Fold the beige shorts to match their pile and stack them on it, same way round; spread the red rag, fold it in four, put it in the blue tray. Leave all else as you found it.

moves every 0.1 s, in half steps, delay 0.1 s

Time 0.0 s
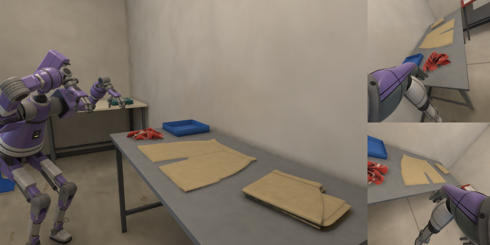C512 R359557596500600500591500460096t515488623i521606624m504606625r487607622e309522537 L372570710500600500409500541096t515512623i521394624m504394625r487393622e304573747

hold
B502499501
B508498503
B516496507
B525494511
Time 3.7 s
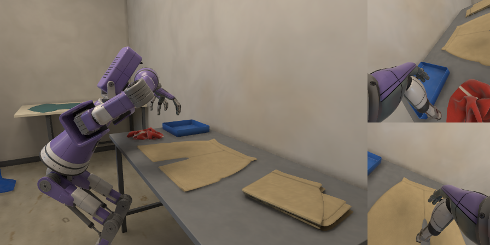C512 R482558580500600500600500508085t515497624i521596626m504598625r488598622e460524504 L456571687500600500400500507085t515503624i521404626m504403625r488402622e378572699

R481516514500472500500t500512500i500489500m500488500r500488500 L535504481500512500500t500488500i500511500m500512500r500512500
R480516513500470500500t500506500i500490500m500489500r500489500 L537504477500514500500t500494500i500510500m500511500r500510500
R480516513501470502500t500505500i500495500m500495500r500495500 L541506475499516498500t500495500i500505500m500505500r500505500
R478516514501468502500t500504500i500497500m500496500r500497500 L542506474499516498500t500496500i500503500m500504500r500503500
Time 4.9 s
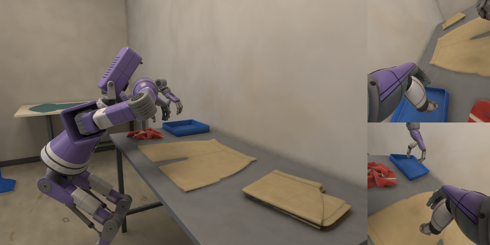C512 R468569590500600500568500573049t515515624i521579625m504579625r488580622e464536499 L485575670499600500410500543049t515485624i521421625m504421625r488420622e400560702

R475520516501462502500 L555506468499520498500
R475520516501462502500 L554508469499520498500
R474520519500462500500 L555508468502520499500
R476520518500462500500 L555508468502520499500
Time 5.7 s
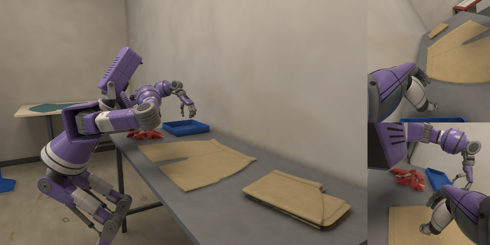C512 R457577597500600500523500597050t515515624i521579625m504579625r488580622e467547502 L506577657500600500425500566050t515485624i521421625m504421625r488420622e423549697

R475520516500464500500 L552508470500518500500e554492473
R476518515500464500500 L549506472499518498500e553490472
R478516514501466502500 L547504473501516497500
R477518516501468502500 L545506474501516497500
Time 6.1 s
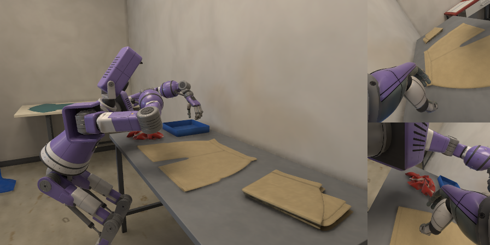C512 R452581600500600500497500600050t515515624i521579625m504579625r488580622e469552506 L517579651499600500434500575050t515485624i521421625m504421625r488420622e435547691

R479516515500468500500 L542506474500516500500
R481516514500470500500 L538506478500514500500
R480514513500470500500 L537504480500512500500
R481514512500472500500 L533504482500512500500
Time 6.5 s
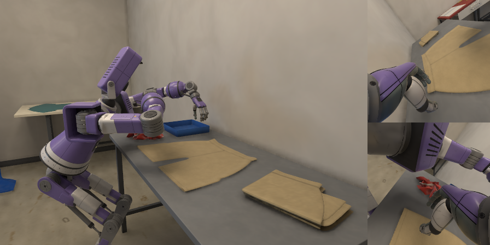C512 R447585604500600500472500596050t515515624i521579625m504579625r488580622e471557511 L527580646500600500444500583050t515485624i521421625m504421625r488420622e445546684

R481514512500474500500 L531504481502512499500
R483514511500478500500 L525504484502510499500
R485512509500480500500 L522502486499508498500
R493506507500488500500
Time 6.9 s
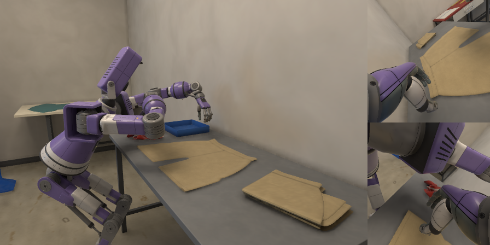C512 R444587606500600500457500590050t515515624i521579625m504579625r488580622e472561516 L532581642500600500450500587050t515485624i521421625m504421625r488420622e452545678

L505500497
R500500500
hold
L500502500
R498506501 L505508497
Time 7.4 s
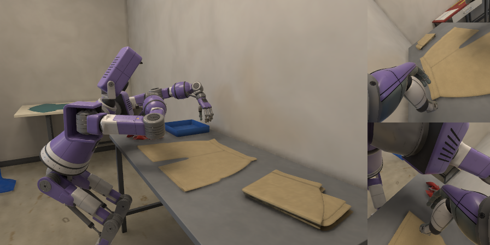C512 R443588607500600500452500588050t515515624i521579625m504579625r488580622e472562518 L534581641500600500452500588050t515485624i521421625m504421625r488420622e454545676

R497512502 L509516492
R495518503 L515522486
R493522504 L518526484
R493528504 L519532481
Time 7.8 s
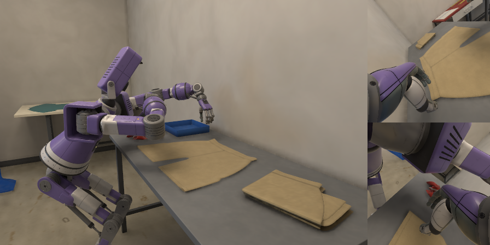C512 R443590607500600500452500588050t515515624i521579625m504579625r488580622e472563518 L535583640500600500452500588050t515485624i521421625m504421625r488420622e455546675

R493530504 L517538482503500501500
R495532503 L517540482
R495530503 L517542485
R497532502e498512497 L515542486
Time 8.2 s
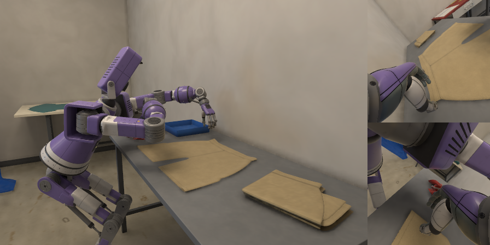C512 R441597608500600500452500588050t515515624i521579625m504579625r488580622e472566519 L539591636500600501452499588050t515485624i521421625m504421625r488420622e459549671

R497532502 L513544490
R500532500 L509544492
R500530500 L507542493
R500528500 L506538494
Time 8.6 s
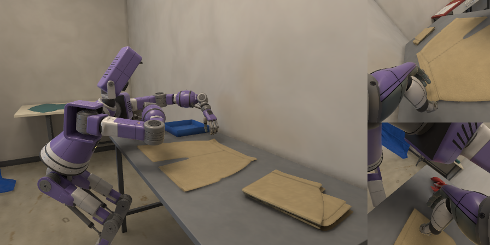C512 R440603608500600500452500588050t515515624i521579625m504579625r488580622e471570518 L542600634500600501452499588050t515485624i521421625m504421625r488420622e461553668

R498526501 L502536496
R500520500 L502530499
R500516500 L502524499
R500510500 L502514499
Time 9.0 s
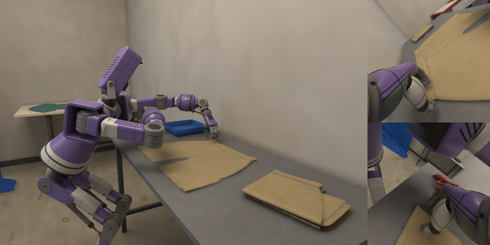C512 R440608608500600500452500588050t515515624i521579625m504579625r488580622e471573518 L543607633500600501452499588050t515485624i521421625m504421625r488420622e462556667

L500504500
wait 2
L500500500
R500502500 L500502500
R500504500 L500504500
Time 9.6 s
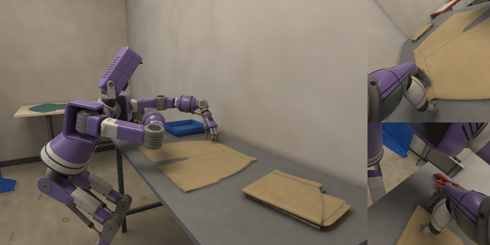C512 R440610608500600500452500588050t515515624i521579625m504579625r488580622e470574517 L543609633500600501452499588050t515485624i521421625m504421625r488420622e462557667

R500506500 L500506500
R500506500 L500508500
L500508500
R500504500 L500506500
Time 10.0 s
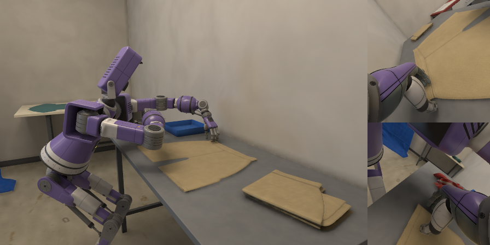C512 R440611609500600500452500588050t515515624i521579625m504579625r488580622e470574517 L543610633500600501452499588050t515485624i521421625m504421625r488420622e462558667

R500506500 L500504500
R500506500 L500506500
R500506500 L500506500
L500506500
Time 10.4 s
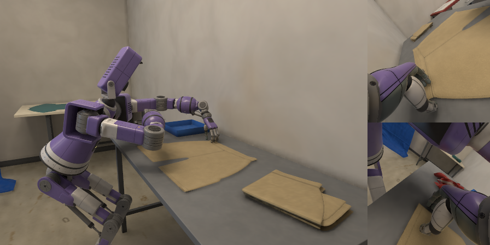C512 R440612609500600500452500588050t515515624i521579625m504579625r488580622e470575517 L543612633500600501452499588050t515485624i521421625m504421625r488420622e462558667

hold
R500502500
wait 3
R500502500 L500504500
R500504500
L500506500m500499501
R500504500
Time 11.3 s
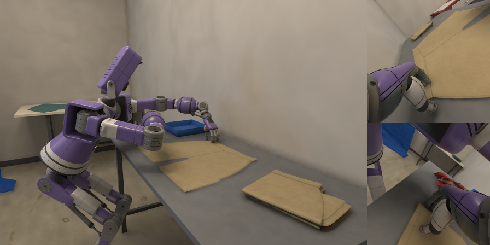C512 R440612609500600500452500588050t515514624i521579625m504579625r488580622e470575517 L543612633500600500452500588049t515485624i521421625m504421625r488420622e462559667

hold
hold
R500506500
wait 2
R502504499 Lm500498500
L500508500
hold
Lm500498501
hold
Rt500503500i500497500m500497500r500497500 Lt500497500i500502500m500501501r500503500
Rt500505500i500495500m500495500r500495500 Lt500495500i500505500m500504500r500505500
Ri500495500m500495500r500495500 Lm500505500r500505500
